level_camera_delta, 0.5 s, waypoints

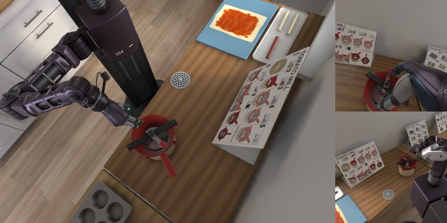R -214 620 250, 32 91 25, 60 1 -80, 70, tips 12 -2 104, 20 80 105, 5 80 106, -9 34 55, -18 33 50. Base. Camera 883, -13 92 38, 99 14 0

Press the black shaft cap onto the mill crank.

R496492508501500501499t500500500m500500500l501500500 B501499499
